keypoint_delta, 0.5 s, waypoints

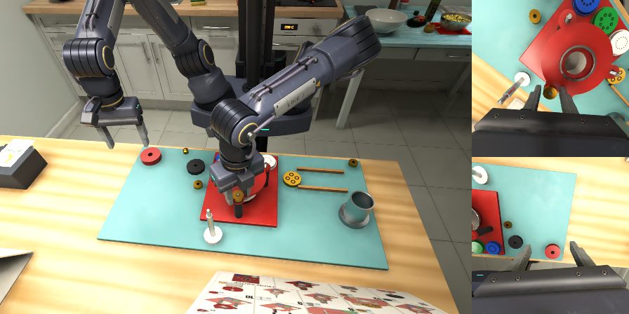R -287 452 478, 0 100 0, -100 0 -6, 78. L -9 518 357, 0 100 0, 86 0 51, 37. Base. Camera 1495, -2 73 68, 100 3 0

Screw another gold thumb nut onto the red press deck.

R505502499499500504500500498 L540446517493501510509501489 B500500500
